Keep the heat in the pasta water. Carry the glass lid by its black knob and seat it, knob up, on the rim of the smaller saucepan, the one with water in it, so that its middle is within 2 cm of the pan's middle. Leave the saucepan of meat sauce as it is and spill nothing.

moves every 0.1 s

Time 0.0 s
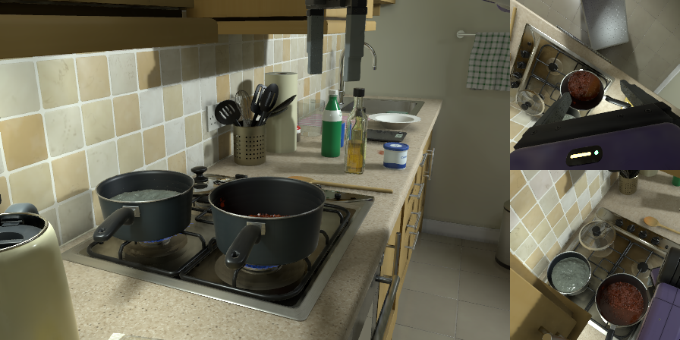C517 R531522448500600500535500406110e517476367

R501499500500500500464
R501497508500501501500e499489506
R500495519499503504500e497474516
R498493532499505507500e493470532
R496493543499506508500e489476546
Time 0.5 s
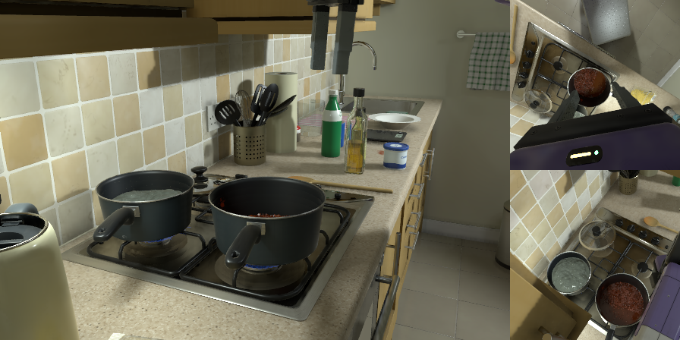C517 R530520458493600499530501405074e515468375

R494496549499507509500e489481554
R492499551499507509500
R490503550499506510500
R488507548499506510500
R485511547500507509500
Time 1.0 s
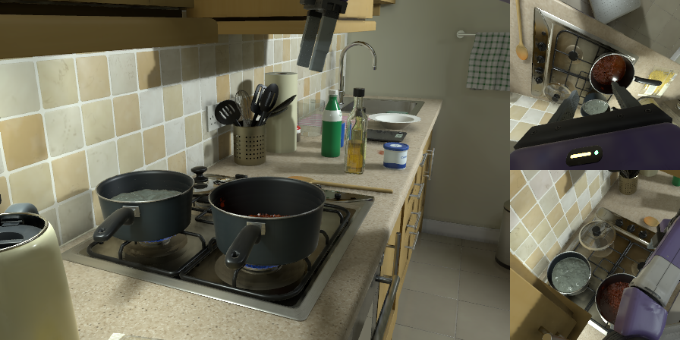C517 R524522486476597497518502402074e511460405

R483515545500507509500
R481518543499507509500
R480521541499507509500
R479524538500506509500
R477526536500506509500
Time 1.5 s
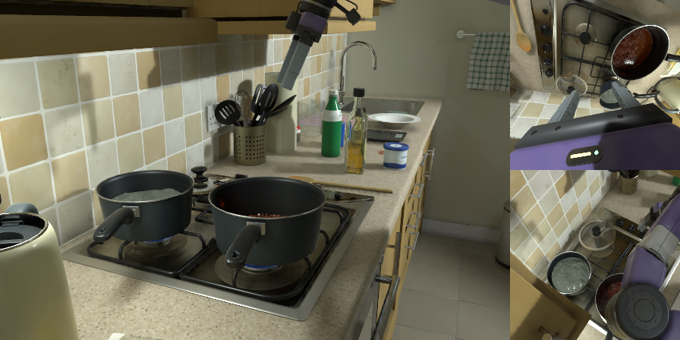C517 R513534509460592499505501400074e512464427

R476527534500507509500e502520528
R475529533500507508500
R474531530499506508500
R474532528499506508500
R473532527500506508500
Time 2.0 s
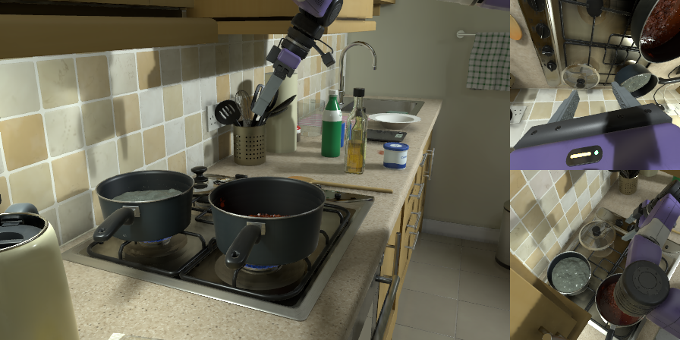C517 R498551527447585503493499400074e514475443

R472533525500506508500
R472534523500506508500
R472534522500505508500
R471535521500505507500
R471536520499506507500
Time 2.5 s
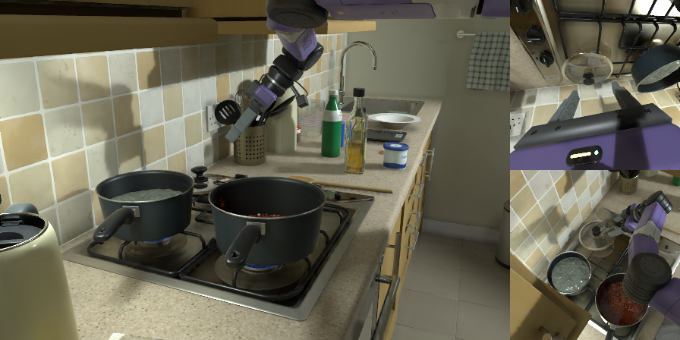C517 R484568539437578507484496401074e518487454

R473533517499505507500
R477528514500504506500
R482522510500503504500
R487517506500503503500
R492510503
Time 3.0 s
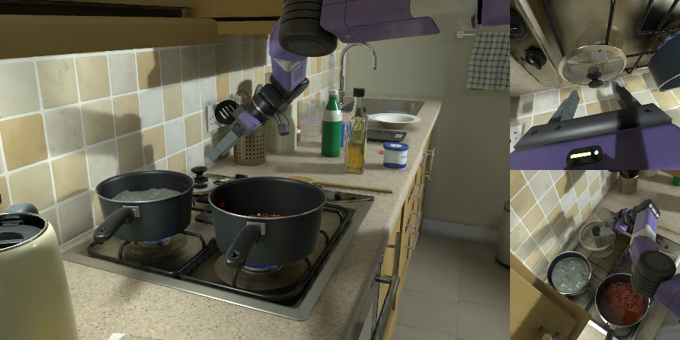C517 R472583547431571511477492403074e523499462

hold
hold
hold
hold
hold
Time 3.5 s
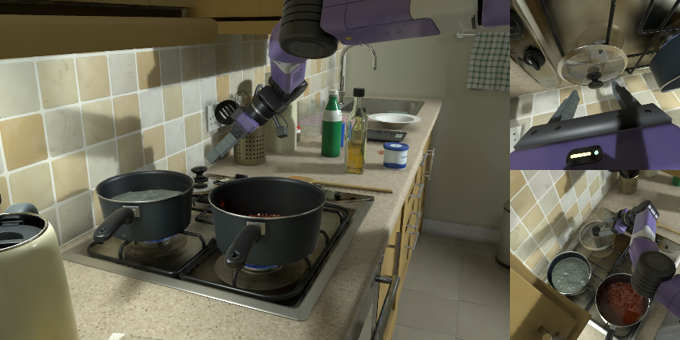C517 R471584547431571511477493403074e523500462

R501498498
hold
hold
R500499499
R493504501499500500500
